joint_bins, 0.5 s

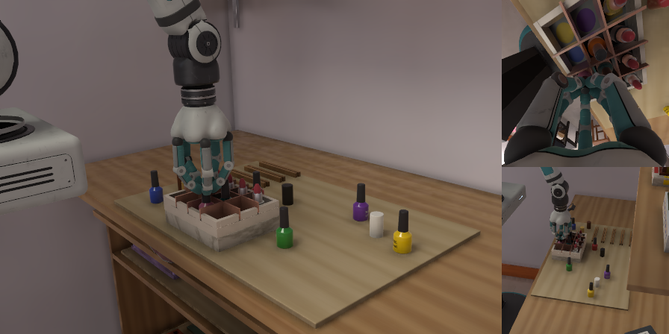R joints -3 15 137 0 27 81, 410 17 968, 0 0 -100, 21 -98 0, 10, tips 0 -14 145, 12 -4 145, 8 10 146, -8 10 146, -13 -4 145. Torso joints 766. Base. Camera -30 -739 1270, 56 78 -30, 80 -59 -5

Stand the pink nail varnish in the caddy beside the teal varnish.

128 129 128 128 127 128 20 128 120 132 139 126 134 134 138 134 121 138 133 118 124 134 128 128 128 128
